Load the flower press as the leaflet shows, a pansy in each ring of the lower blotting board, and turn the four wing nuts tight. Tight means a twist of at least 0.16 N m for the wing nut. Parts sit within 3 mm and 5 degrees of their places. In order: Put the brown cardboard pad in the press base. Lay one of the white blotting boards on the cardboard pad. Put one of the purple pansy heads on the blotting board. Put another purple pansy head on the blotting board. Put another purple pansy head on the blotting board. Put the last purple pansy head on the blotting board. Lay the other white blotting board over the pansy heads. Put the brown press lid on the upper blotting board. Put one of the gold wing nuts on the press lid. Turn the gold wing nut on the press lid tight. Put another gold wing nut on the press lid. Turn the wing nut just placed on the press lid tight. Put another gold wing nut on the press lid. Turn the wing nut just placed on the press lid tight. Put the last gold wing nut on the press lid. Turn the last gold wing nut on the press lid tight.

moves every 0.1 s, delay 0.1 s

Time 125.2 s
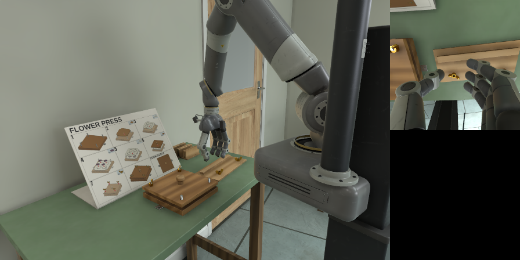C516 R521602508500600499576500565046t500464676i530533678m500534678r470533678e531462441

R541507532501516500500
R540507531500516500500
R539508530500515500500
R536507528501513499500
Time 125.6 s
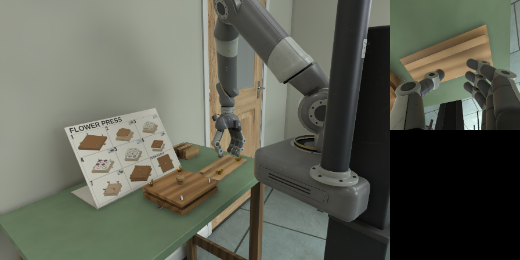C516 R539605522499600499589501545046t500464676i530533678m500534678r470533678e531466454

R531506523501511499500
R521504516501508500500
R512503509500505500500
R505501504
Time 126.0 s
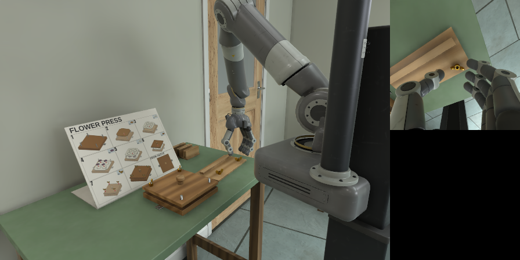C516 R549607530500600499594500533046t500464676i530533678m500534678r470533678e532469462

hold
hold
R500504500501500500500
R500508500
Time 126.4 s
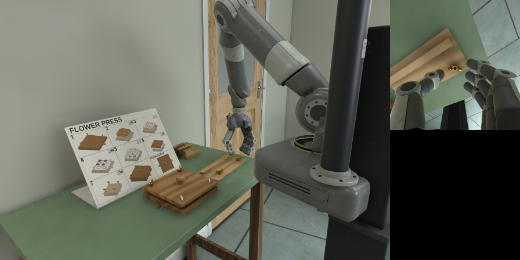C516 R549608531500600500594500533046t500464676i530533678m500534678r470533678e532470462

R500512500
R500514501
R500513500
R500510500
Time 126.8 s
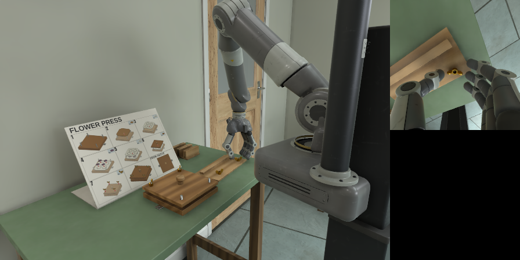C516 R549614531500600500594500533046t500464676i530533678m500534678r470533678e531473465

R500505500
R500502500
hold
hold
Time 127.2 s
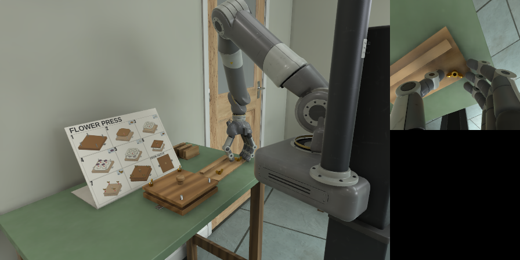C516 R549615531500600500594500533046t500464676i530533678m500534678r470533678e531474466

Rt500505500i500496500m500495500r500496500
Rt500506500i500495500m500494500r500495500
Rt500506500m500494500r500495500
Rt500505500i500495500m500495500r500495500
Rt500503499i500499500m500498499r500499500
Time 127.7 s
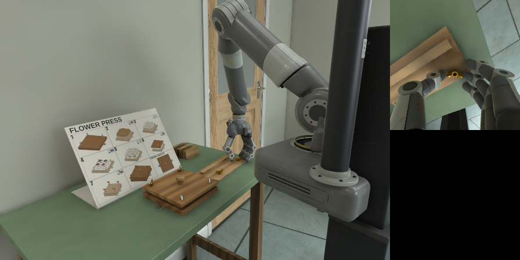C516 R549615531500600500594500533037t500469676i530529678m500529679r470528678e531474466

Rt500505498i500499499m500497498r500499499
Rt500508497i500499499m500495498r500498499
hold
Ri500498500m500493499r500498500
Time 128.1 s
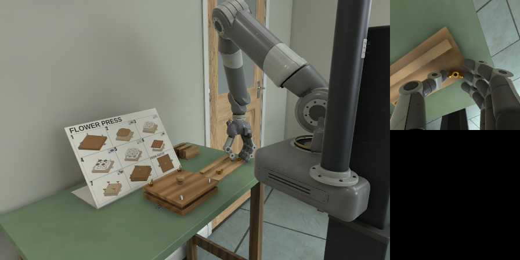C516 R549615531500600500594500533034t500472675i530527677m500529678r470526677e531474466

hold
Rt500505499m500492498
Ri500499500r500499500
hold
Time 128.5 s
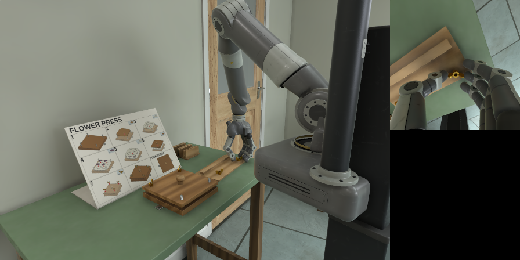C516 R549615531500600500594500533034t500472675i530525677m500530678r470524677e531474466

R500498500
R500493500
R499487498500499500500
R495480491
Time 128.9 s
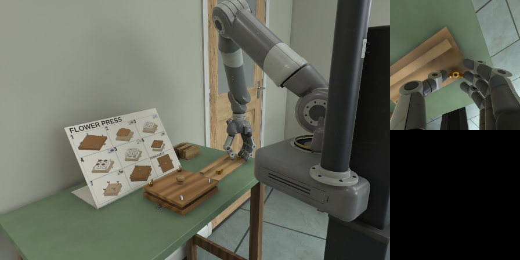C516 R549612530500600500594500534034t500472675i530525677m500530678r470524677e532472464

R490476482500498500500
R482480469500496500500
R476487459500495500500e498482461
R473490455499495499500e499484459
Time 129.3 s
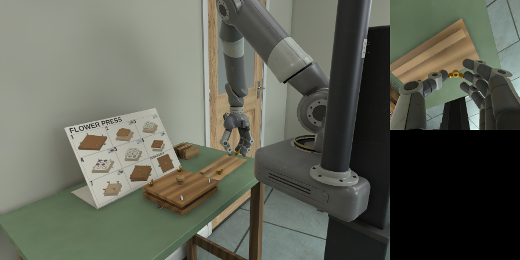C516 R542604517499600501592500539034t500472675i530525677m500530678r470524677e533463449

R472491454499495499500e504485461
R473492454499494500500e506486462
R473493454499494500500
R473495454499495500500
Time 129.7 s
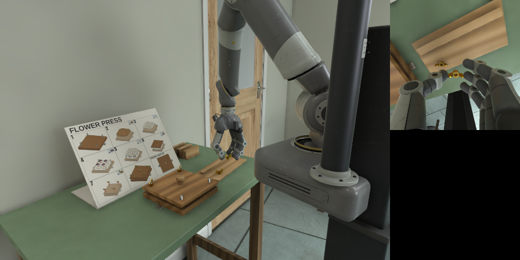C516 R530600497500600500589500546034t500472675i530525677m500530678r470524677e536456432

R473496454500495500500
R473497454500495500500
R473498454499494500500
R475498458499494500500
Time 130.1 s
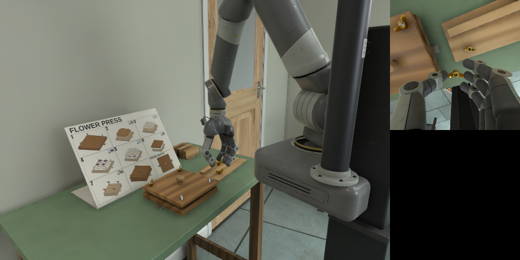C516 R518599476500600501584500554034t500472675i530525677m500530678r470524677e541452418

R478499463499496500500
R484499473499497500500i500499500m500491498
R490499483
R496499493
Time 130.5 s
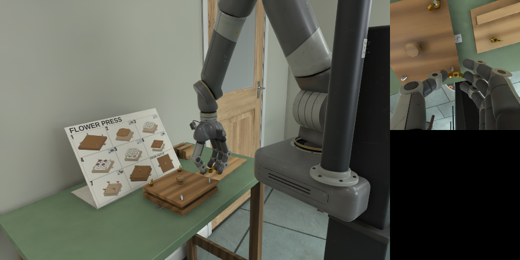C516 R511598464501600501582499558034t500472675i530524677m500529678r470524677e543452411

R499500498
R500500500
hold
R500500500
R500504500
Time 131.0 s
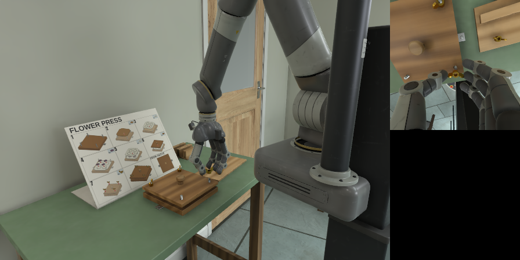C516 R511598463500600500582500558034t500472675i530524677m500529678r470524677e543452411

R501508501500499500500
R501510501
R500510501
R500509500
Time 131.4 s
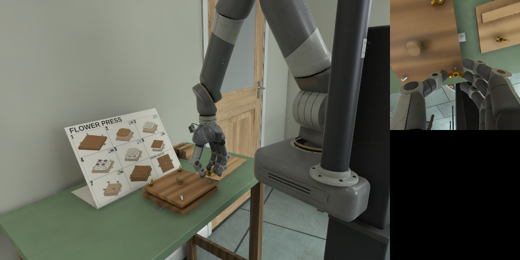C516 R511602463500600500581500558034t500472675i530524677m500529678r470524677e539454412

R500508500
R501506500
R500505500
hold
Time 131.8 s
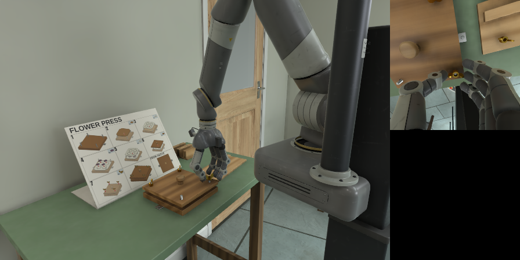C516 R511605463500600500581500558034t500472675i530524677m500529678r470524677e537455413

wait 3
Rt500503499m500496499
Rt500499500m500499500
Rt500498500i500502500m500502500r500502500
Rt500497500i500503500m500503500r500503500
Rt500496500i500505500m500504500r500505500
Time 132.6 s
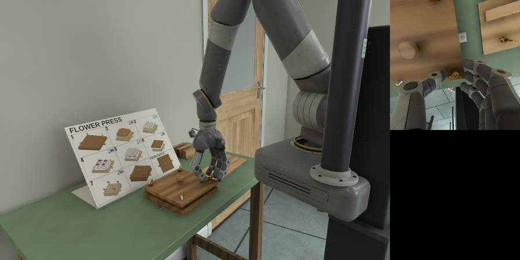C516 R511606463500600500581500558037t500470676i530524677m500530678r470525677e536455413

Rt500495500i500506500m500504500r500506500
Ri500506501m500502500r500506501
Rt500498500
R504500498m500499500
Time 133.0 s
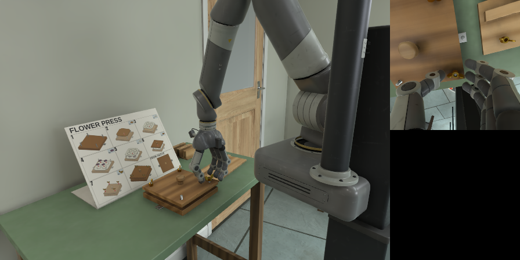C516 R511606463500600500581500558045t500465676i530531677m500534678r470531678e536455413

R510499496
R513499496i500501500r500501500
R514500500
R507500504
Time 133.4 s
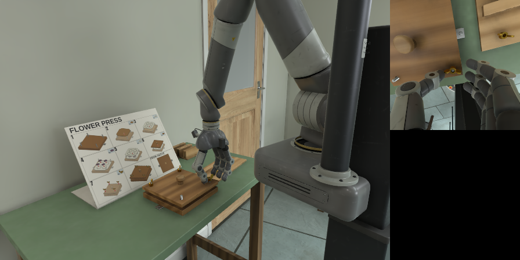C516 R515605462500600500581500558045t500465676i530532678m500533678r470532678e540453414

R495500507
R490500512
R490500518
R497500522t500499500
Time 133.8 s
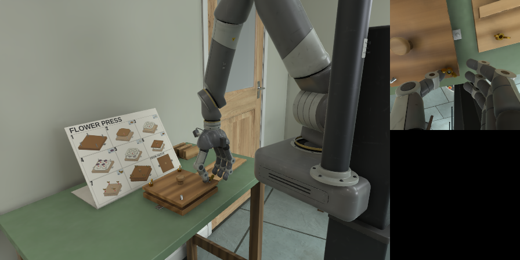C516 R513605466500600500581500558044t500465676i530533678m500533678r470533678e536455416

R506500522
R514500516
R521500508t500502500
R522500499
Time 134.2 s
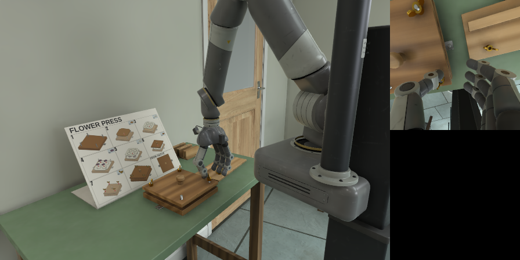C516 R517606473500600500581500558047t500462676i530533678m500533678r470533678e537455421

R520500490t500504500
R513500482
R505500477t500503500
R495501478
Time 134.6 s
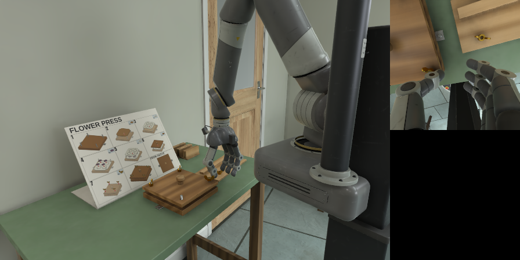C516 R524605469500600500582500558043t500466676i530533678m500533678r470533678e542452419

R486501482
R480501490t500498500e490505487
R477500500t500496500e486508491
R479500509e486508498
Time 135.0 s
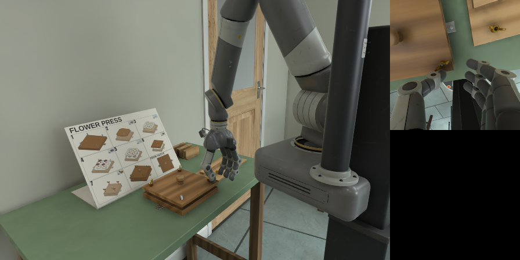C516 R519606463500600500581500558041t500469676i530533678m500533678r470533678e541453415

R485500517t500495501
R494500522
R504500523
R513500518
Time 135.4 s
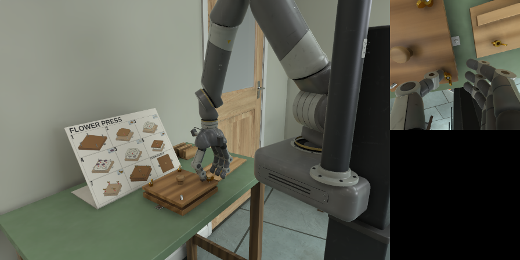C516 R513606470501600500581500558047t500463676i530533678m500533678r470533678e535456418

R520500511t500501499
R522500501t500503499
R520500492
R515500484t500505499
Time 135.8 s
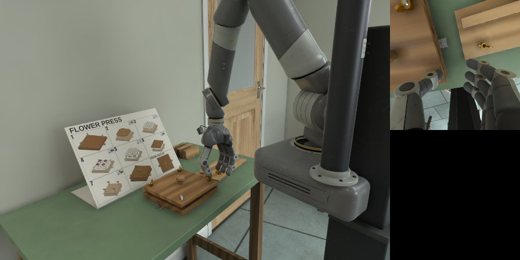C516 R521606473500600500581500558048t500462676i530533678m500533678r470533678e538454421

R508500478
R498500477
R487501480
R481501488
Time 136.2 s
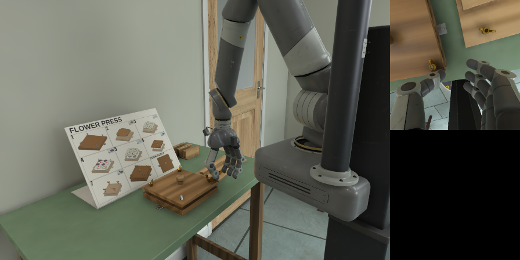C516 R523606465500600500582500558042t500468675i530533678m500533678r470533678e542452417

R477500497t500497501
R479500507
R484500515t500496501
R492500521t500496501
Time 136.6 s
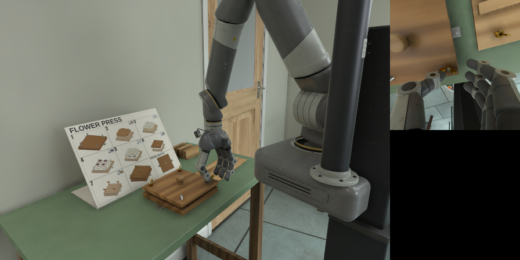C516 R514606465501600500581500558043t500467676i530533678m500533678r470533678e536455415

R501500523
R511500520
R519500513
R522500504t500502499
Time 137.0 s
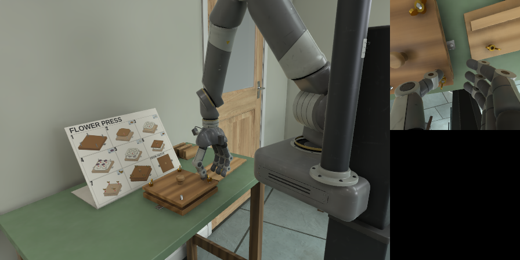C516 R516606473500600500581500558048t500461677i530533678m500533678r470533678e536455421

R521500494t500504499
R516500485
R509500479t500504499
R500500477
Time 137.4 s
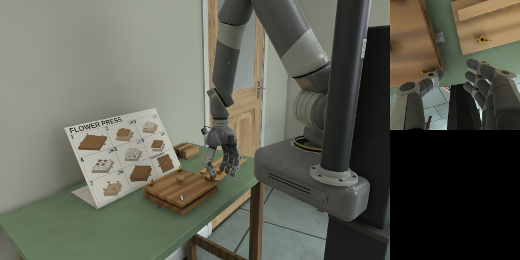C516 R523606470500600500582500558045t500465676i530533678m500533678r470533678e541452420

R490501479
R482501486
R477501495
R478500504t500497501e485508494
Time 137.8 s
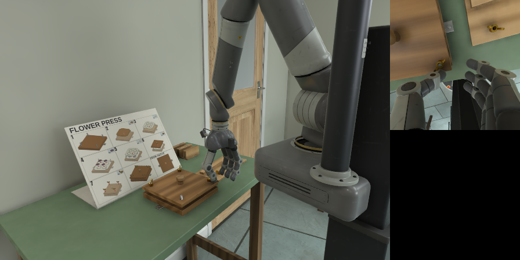C516 R519606463500600500581500558042t500468675i530533678m500533678r470533678e540453415

R482500514t500496501e485509500
R490500520e488507508
R500500523t500497501e492504512
R509500520
